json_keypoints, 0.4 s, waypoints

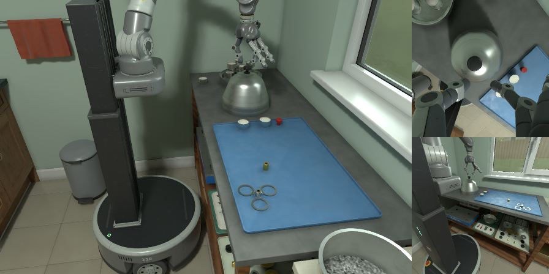R 551 107 1043, 4 3 -100, 63 -78 0, 41, tips 0 -33 176, 30 125 157, 0 31 178, -30 124 157. Base. Camera 178 -1257 1508, 11 84 -54, 99 -14 -2
{"arm": {"points": [546.3, 102.6, 1162.4, 532.3, 130.4, 1042.6, 570.2, 83.1, 1042.5], "thumb": [0.0, -33.1, 176.0], "index": [30.3, 124.6, 157.2], "middle": [0.0, 30.8, 177.7], "ring": [-30.3, 124.3, 156.9]}, "base": [0.0, 0.0, 0.000]}

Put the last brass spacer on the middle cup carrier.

{"arm": {"points": [529.9, -45.7, 1130.2, 517.3, -16.5, 1010.5, 559.0, -61.2, 1010.8], "thumb": [0.0, -33.0, 176.1], "index": [30.3, 124.6, 157.4], "middle": [0.0, 30.9, 177.7], "ring": [-30.3, 124.0, 157.3]}}
